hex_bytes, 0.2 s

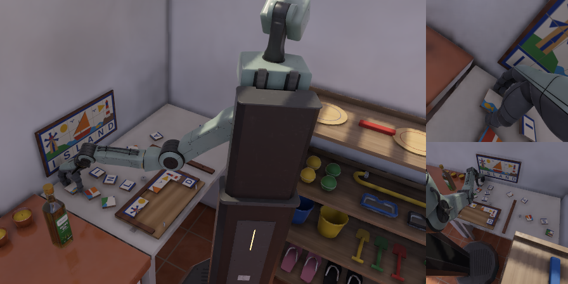R -542 1118 1135, 0 100 0, -84 0 54, 66, tips 19 13 149, 31 99 150, 8 98 150, -13 48 80. Base. Camera 1145, 5 59 81, 100 -8 0

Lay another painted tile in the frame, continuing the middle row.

8068018578077F48068288008268008007DA8008007DA800800800800800800800
